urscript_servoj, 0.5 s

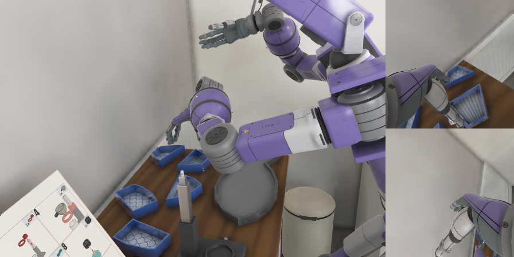R joints 83 62 -9 136 -130 89 -27, 518 -259 1244, 82 57 -3, 50 -75 -43, 96, tips 15 -12 123, 21 106 124, 4 106 125, -13 107 122. L joints 99 4 -71 85 35 -86 60, 573 -116 905, -1 0 -100, -98 20 1, 96, tips 15 10 124, 21 -102 125, 4 -103 125, -13 -104 122. Torso joints 381. Base. Camera 204 916 1417, 29 -87 -39, -96 -28 -8
servoj([1.4475, 1.0816, -0.1540, 2.3798, -2.2741, 1.5588, -0.4701]) # right
rq_move(0) # right
set_thumb([0.015, -0.012, 0.123]) # right
set_index([0.021, 0.106, 0.124]) # right
set_middle([0.004, 0.106, 0.125]) # right
set_ring([-0.013, 0.107, 0.122]) # right
servoj([1.7333, 0.0668, -1.2376, 1.4839, 0.6074, -1.5062, 1.0455]) # left
rq_move(0) # left
set_thumb([0.015, 0.010, 0.124]) # left
set_index([0.021, -0.102, 0.125]) # left
set_middle([0.004, -0.103, 0.125]) # left
set_ring([-0.013, -0.104, 0.122]) # left
set_torso([0.381])
set_base([0.000, 0.000, 0.0000])

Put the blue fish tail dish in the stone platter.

servoj([1.4491, 1.0824, -0.1533, 2.3833, -2.2731, 1.5619, -0.4674]) # right
servoj([1.7328, 0.0693, -1.2375, 1.4906, 0.6062, -1.5085, 1.0483]) # left
set_index([0.021, -0.103, 0.125]) # left
set_base([-0.002, 0.000, 0.0009])
